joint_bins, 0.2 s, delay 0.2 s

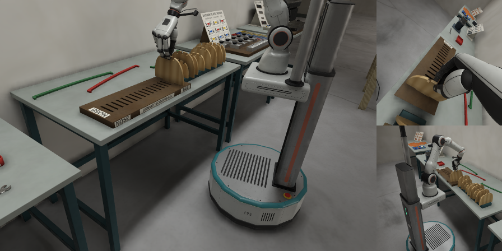R joints -9 20 101 -128 -60 106, 596 184 989, 0 -13 -99, 22 97 -13, 2, tips 21 55 177, 33 78 178, 9 78 178, -14 61 79, -31 60 72. Torso joints 537. Base. Camera 26 1444 1381, 28 -81 -51, -93 -36 6

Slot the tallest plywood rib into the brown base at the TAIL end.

131 130 128 132 126 124 0 128 128 128 128 128 128 128 128 128 128 128 128 128 128 128 128 128 128 128
